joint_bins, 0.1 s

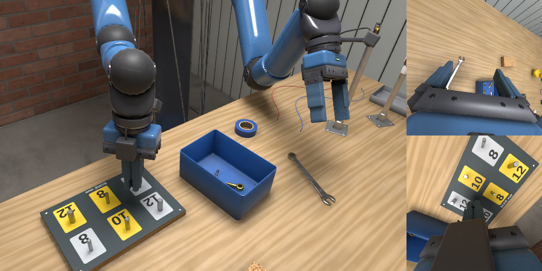R joints -14 59 53 -5 -103 25, 735 -64 70, 17 -4 -98, -20 -98 0, 6. L joints 11 39 111 0 -110 -150, 662 327 190, 63 12 -77, 54 -78 32, 94. Torso joints 499. Camera 1185 14 548, -78 9 -62, 6 100 7

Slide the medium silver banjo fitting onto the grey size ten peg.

128 126 131 128 127 128 0 128 128 128 128 128 128 255 128
